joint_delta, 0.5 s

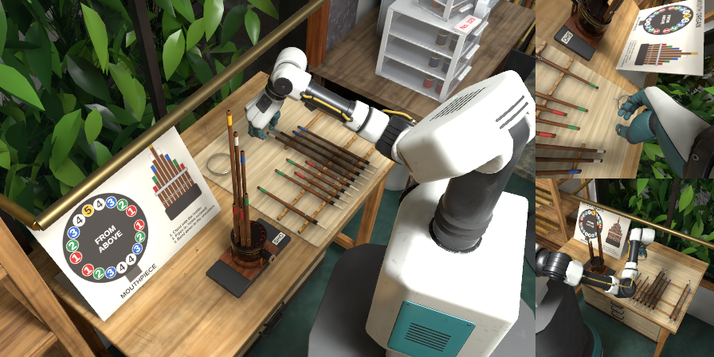R joints 20 50 98 61 -91 -56, 464 -469 175, 7 -37 -93, 51 81 -29, 14, tips 15 32 124, 23 61 125, 7 61 126, -10 40 66, -22 39 59. Torso joints 360. Base. Camera 90 448 1136, 24 -60 -76, -93 -38 0

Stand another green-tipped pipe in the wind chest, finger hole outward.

R497516306741486288499t500500500r500500500l500500500 B500500500
